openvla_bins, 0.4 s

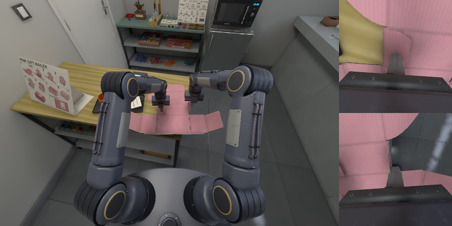R 147 -48 839, 0 58 81, 100 -1 0, 0. L -53 -22 873, 1 58 81, 100 -2 0, 0. Base. Head 0 54. Camera 717, 0 -58 -81

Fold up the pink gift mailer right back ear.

102 138 141 128 128 128 1 128 128 128 128 128 128 0 128 128 128 128 128
